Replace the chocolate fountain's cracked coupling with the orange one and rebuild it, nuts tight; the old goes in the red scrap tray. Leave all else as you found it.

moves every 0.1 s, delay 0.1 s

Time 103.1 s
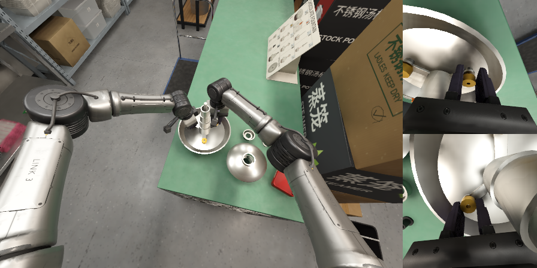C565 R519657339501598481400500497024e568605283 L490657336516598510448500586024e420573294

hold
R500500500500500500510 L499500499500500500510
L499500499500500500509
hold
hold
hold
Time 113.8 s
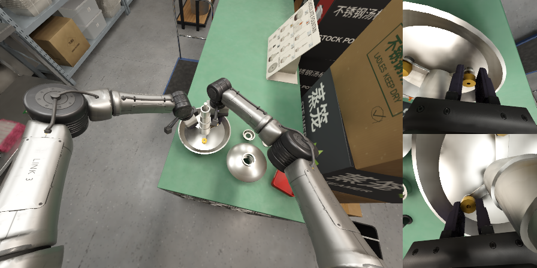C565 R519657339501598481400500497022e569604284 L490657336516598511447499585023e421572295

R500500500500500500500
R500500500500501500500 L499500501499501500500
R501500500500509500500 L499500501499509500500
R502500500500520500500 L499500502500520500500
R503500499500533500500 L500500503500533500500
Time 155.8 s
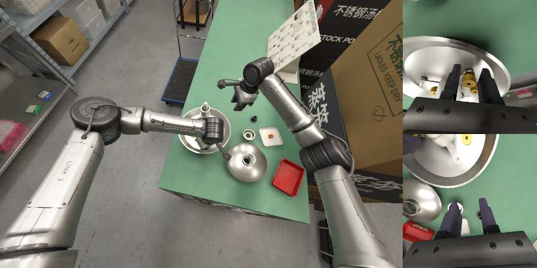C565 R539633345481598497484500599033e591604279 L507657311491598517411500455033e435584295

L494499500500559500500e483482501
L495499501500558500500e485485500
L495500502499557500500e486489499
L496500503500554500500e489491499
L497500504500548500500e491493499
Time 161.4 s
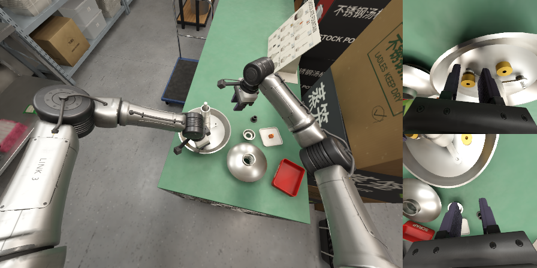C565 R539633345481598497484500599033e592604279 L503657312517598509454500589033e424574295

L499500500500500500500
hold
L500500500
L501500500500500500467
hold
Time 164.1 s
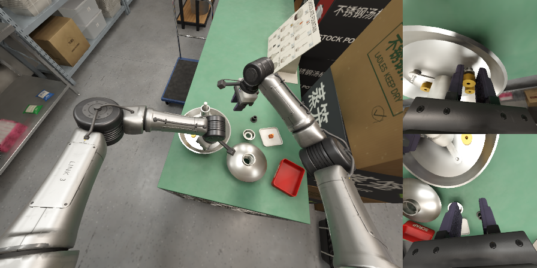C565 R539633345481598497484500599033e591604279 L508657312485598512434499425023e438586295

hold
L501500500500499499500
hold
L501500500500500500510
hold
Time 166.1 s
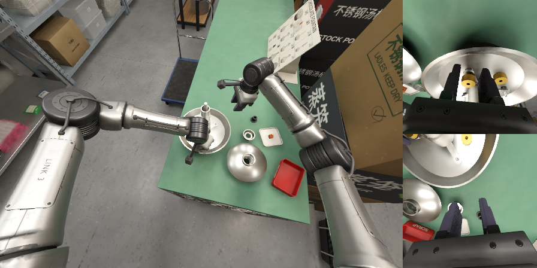C565 R539633345481598497484500599033e592604279 L504657311512598514424500565033e426576295

L499499502500526500500
hold
L500500500
hold
hold
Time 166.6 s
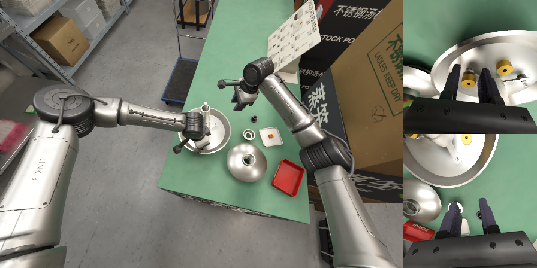C565 R539633345481598497484500599033e591604279 L503657312517598508455500589033e424574295

hold
L500500500500500500467
hold
hold
hold
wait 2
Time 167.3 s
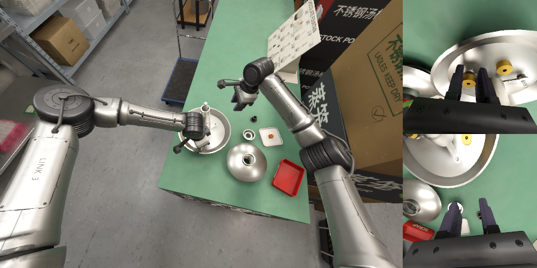C565 R539633345481598497484500599033e591604279 L503657312517598508455500589023e424574295

L500500500500494500500
L501500499500484500500
L502500498500470500500
L503500497500457500500e508505501
L504500498500448500500
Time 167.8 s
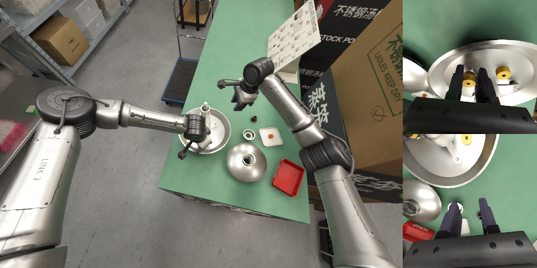C565 R539633345481598497484500599033e591604279 L504657312514598513429500571023e425575295

L505500498500444500500
L506500499500442500500e515515500
L506500500500440499500e518514500
L506500502500441499500e518512500
L505500503500443499500e517514499
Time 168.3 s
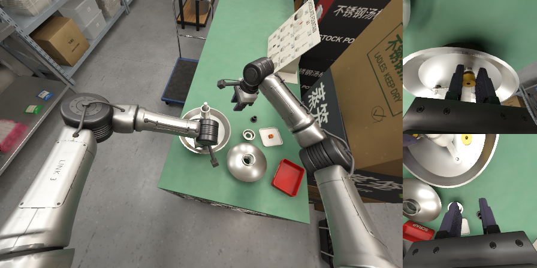C565 R539633345481598497484500599033e591604279 L507657311495598518403500474023e432581296

L505500503500447499500e513514498
L504500503500452500500e512511498
L503500503500466500500e508506499
L501500501500484499500
hold
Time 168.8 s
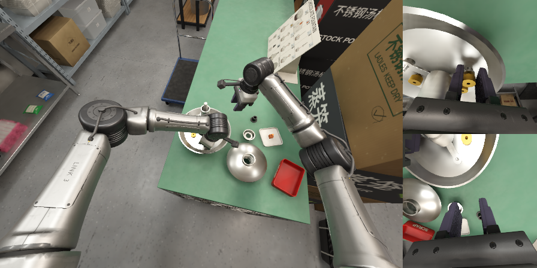C565 R539633345481598497484500599033e591603279 L508657312483598509452499412023e439587295

hold
hold
L500501500500500500510
hold
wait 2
L500500500
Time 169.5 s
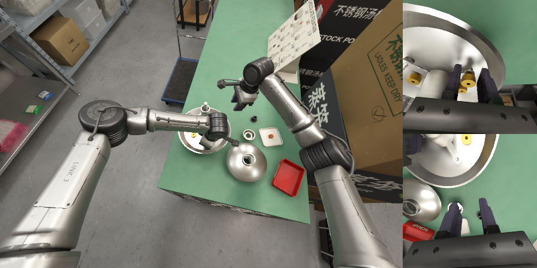C565 R539633345481598497484500599033e591604279 L508657312483598509453500412033e439587295

hold
L500500500500506500500
L499500499500517500500
L498500498501530500500
L497500497501542500500e491488502
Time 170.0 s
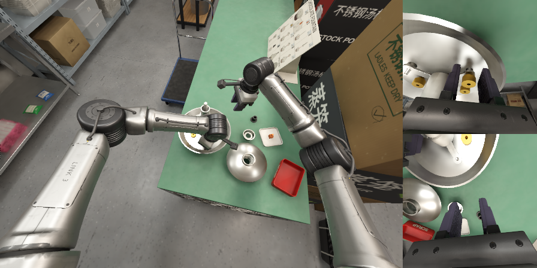C565 R539633345481598497484500599033e591604279 L508657312485598511439500421033e438587295

L496500497500552500500
L495499498500557500500
L494500499500559500500e480488500
L494500500500559500500e482485500
L495500502500559500500e485485500
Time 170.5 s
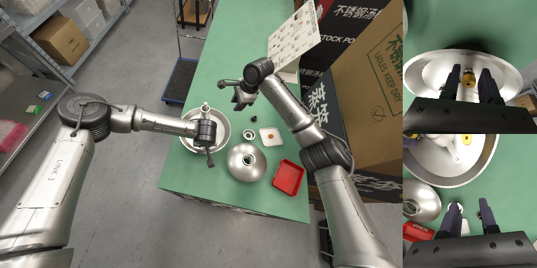C565 R539633345481598497484500599033e592604279 L506657311502598519400500507033e431581295

L495499503500558500500e487485500
L495500503500554500500
L496500503500547500500
L498500502500534500500
L500500501500516500500
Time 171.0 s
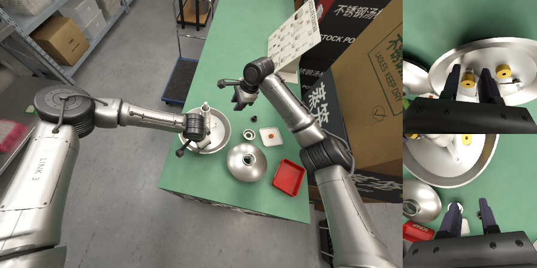C565 R539632345481598497484500599033e592603279 L503657312517598510448500585033e424574295

L500500500
hold
L500500500500500500500
hold
hold
L500500500500500500467
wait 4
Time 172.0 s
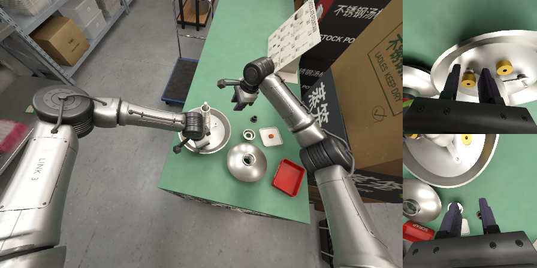C565 R539632345481598497484500599033e592603279 L503657312518598509455500589033e424574295

hold
hold
hold
L500500500500494500500
L501500499500484500500
L502500498500470500500e506500501
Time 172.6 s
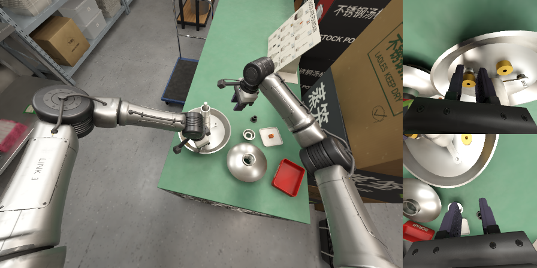C565 R539632345481598497484500599033e591603279 L503657312517598509452500588024e424574295

L503500497500457500500
L504500498500448500500
L505500498499444500500
L506500499499442500500e518512501
L506500500500441500500e519510501
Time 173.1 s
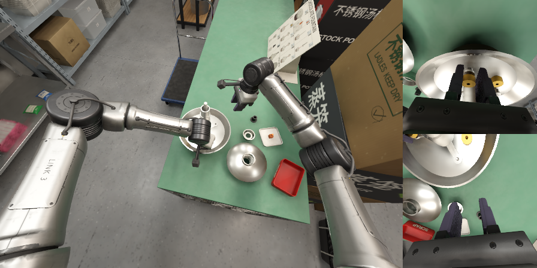C565 R539633345481598497484500599033e591604279 L505657311506598518404500528024e428579295

L506500502500441500500e518512500
L505500503500442500500e517514499
L505500503500446500500e514514498
L504500503500453500500e511512498
L502500503500466500500e507509498
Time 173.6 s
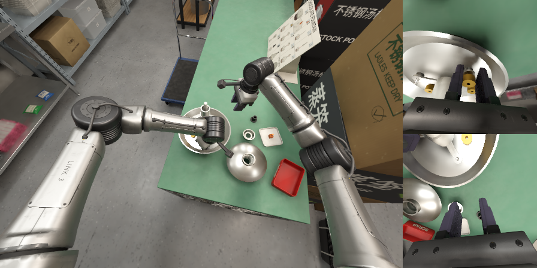C565 R539633345481598497484500599033e591604279 L508657312487598514428500430024e437585295

L501500501500484500500
hold
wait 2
L500500500500500500510
L500500500500500500509
hold
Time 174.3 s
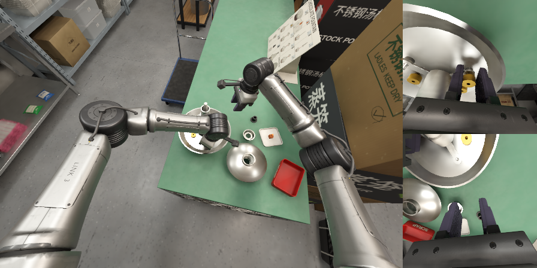C565 R539633345481598497484500599033e591604279 L508657312483598509453500412024e439588295

hold
hold
hold
L500500500500506500500
L499500499500516500500
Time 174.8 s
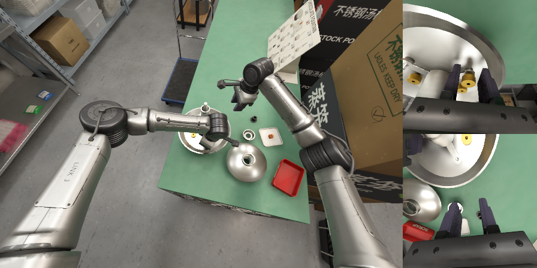C565 R539633345481598497484500599033e591604279 L508657312483598509453500412033e439588295

L498500498500530499500e493491502
L497500497500543499500
L496499498500552500500
L495500498500557500500e484487501
L494500499500558500500e483484501
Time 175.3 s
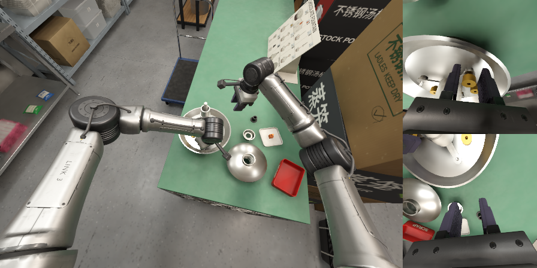C565 R539633345481598497484500599033e591604279 L507657311492598517411500455033e435583295

L494500500500559500500e482485500
L494500501500559500500e483488499
L495500502500558500500e485488499
L496500503500553500500e491488500
L497500503500547500500
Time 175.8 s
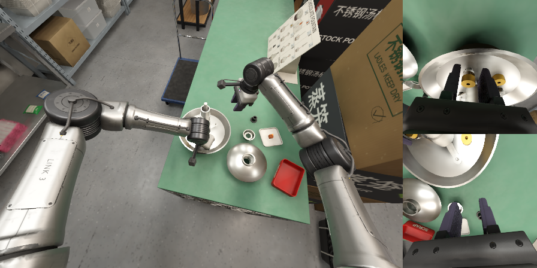C565 R539633345481598497484500599033e591604279 L504657311511598516418500557033e426576295

L498499503500534500500
L499500501500517500500
L500500500
hold
hold
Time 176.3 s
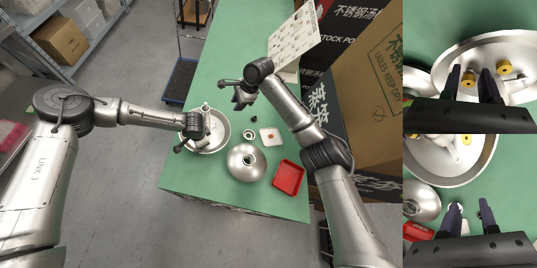C565 R539633345481598497484500599033e591603279 L503657312517598508455500589033e424574295

L500500500500500500467
hold
hold
hold
hold
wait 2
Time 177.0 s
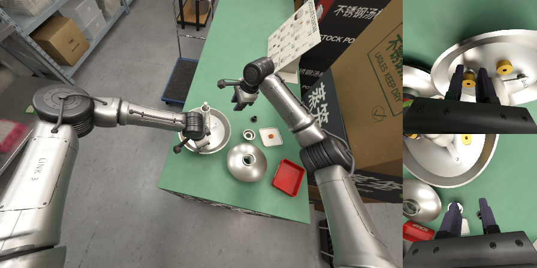C565 R539633345481598497484500599033e591604279 L503657312517598508455500589024e424574295

hold
L500500500500494500500
L501500499500484500500
L502500498500470500500
L503500497500457500500e508505501
L504500497500448500500
